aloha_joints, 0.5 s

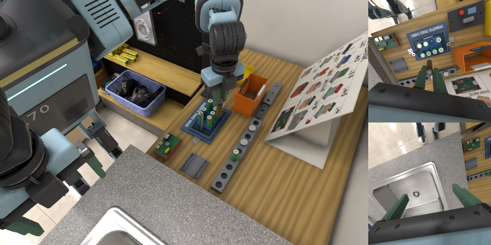R joints 137 26 -86 93 -67 103 -109, 461 -101 329, 0 0 -100, 0 100 0, 110. L joints -28 118 49 111 105 -79 18, 449 355 165, -1 -1 -100, 39 92 -1, 17. Torso joints 441. Base. Camera 700 -58 692, -42 42 -80, 76 65 -6
[-0.489, 2.067, 0.851, 1.933, 1.837, -1.380, 0.320, 0.15, 2.386, 0.456, -1.495, 1.630, -1.171, 1.798, -1.906, 1.00, 0.441, 0.000, 0.000, 0.000]

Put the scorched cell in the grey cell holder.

[-0.754, 2.346, 0.939, 1.548, 1.889, -1.265, -0.559, 0.07, 2.386, 0.457, -1.495, 1.632, -1.170, 1.797, -1.905, 1.00, 0.441, 0.000, 0.000, 0.000]
